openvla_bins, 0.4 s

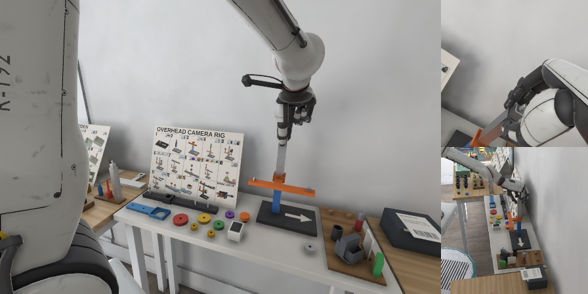R 208 -33 649, 7 87 49, 37 -48 80, 21, tips 22 44 177, 34 85 178, 10 86 177, -15 61 79, -31 60 72. Camera 481, 1 -95 -31

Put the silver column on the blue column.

128 136 131 128 128 128 11 128 128 128 128 128 128 128 128 128 128 128 128 128 128 128
